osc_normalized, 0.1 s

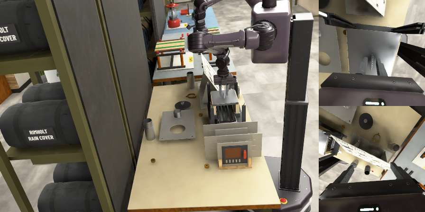R 491 -301 390, 0 0 -100, 74 -67 0, 110. L 296 27 192, 0 0 -100, -97 -26 0, 26. Base. Camera 18 1668 1061, 35 -80 -48, -94 -33 -14

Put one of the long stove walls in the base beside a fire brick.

[0.000, 0.000, 0.000, 0.000, 0.000, 0.000, -1.00, 0.005, 0.014, 0.075, 0.000, 0.000, 0.028, 0.46, 0.000, 0.000, 0.000]
